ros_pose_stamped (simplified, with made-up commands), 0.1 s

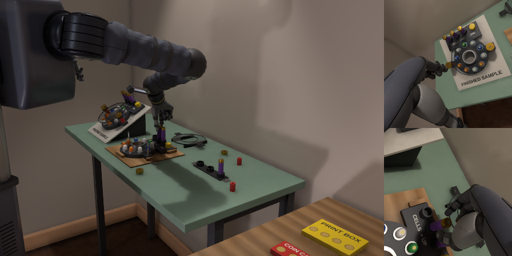R 602 -51 92, 0 0 -100, 97 26 0, 16, tips 15 25 124, 15 69 125, 7 43 70, -10 41 64, -22 39 57. L 461 315 274, 1 0 -100, -99 17 -1, 96, tips 15 12 123, 21 -106 124, 4 -106 125, -13 -107 122, -28 -104 102. Base. Camera -576 -920 526, 82 49 -29, 52 -86 1
right_pose: {position: {x: 0.6016, y: -0.0505, z: 0.0921}, orientation: {x: -0.609, y: -0.793, z: 0.000, w: 0.002}}
right_gripper: {position: 0.0158}
right_thumb: {thumb_x: 0.0147, thumb_y: 0.0250, thumb_z: 0.1244}
right_index: {index_x: 0.0150, index_y: 0.0685, index_z: 0.1254}
right_middle: {middle_x: 0.0068, middle_y: 0.0430, middle_z: 0.0700}
right_ring: {ring_x: -0.0099, ring_y: 0.0413, ring_z: 0.0637}
right_little: {little_x: -0.0216, little_y: 0.0391, little_z: 0.0565}
left_pose: {position: {x: 0.4613, y: 0.3149, z: 0.2737}, orientation: {x: -0.644, y: 0.765, z: -0.002, w: 0.002}}
left_gripper: {position: 0.0960}
left_thumb: {thumb_x: 0.0151, thumb_y: 0.0120, thumb_z: 0.1231}
left_index: {index_x: 0.0211, index_y: -0.1057, index_z: 0.1242}
left_middle: {middle_x: 0.0040, middle_y: -0.1062, middle_z: 0.1253}
left_ring: {ring_x: -0.0125, ring_y: -0.1069, ring_z: 0.1215}
left_little: {little_x: -0.0281, little_y: -0.1044, little_z: 0.1022}
base: {forward: 0.0000, left: 0.0000, turn_left: 0.000}

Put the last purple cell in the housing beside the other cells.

right_pose: {position: {x: 0.5972, y: -0.0633, z: 0.1219}, orientation: {x: -0.609, y: -0.793, z: 0.001, w: 0.002}}
right_gripper: {position: 0.0154}
right_thumb: {thumb_x: 0.0149, thumb_y: 0.0248, thumb_z: 0.1244}
right_index: {index_x: 0.0146, index_y: 0.0676, index_z: 0.1253}
right_middle: {middle_x: 0.0058, middle_y: 0.0430, middle_z: 0.0719}
right_ring: {ring_x: -0.0099, ring_y: 0.0411, ring_z: 0.0652}
right_little: {little_x: -0.0216, little_y: 0.0391, little_z: 0.0581}
left_pose: {position: {x: 0.4612, y: 0.3150, z: 0.2734}, orientation: {x: -0.644, y: 0.765, z: -0.002, w: 0.002}}
